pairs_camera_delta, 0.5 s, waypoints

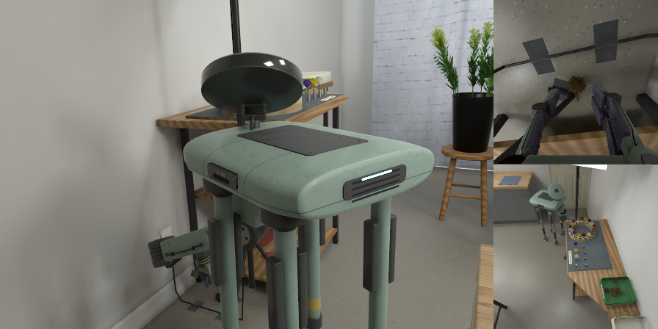R -149 540 1857, 23 86 45, -75 -14 65, 56. Base. Camera 1130, -6 -96 -28

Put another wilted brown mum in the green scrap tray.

position x=+20 y=+66 z=+42 rotation rx=-0.1 ry=+0.0 rz=+0.0 | base forward=+0 left=+0 turn_left=+0.0
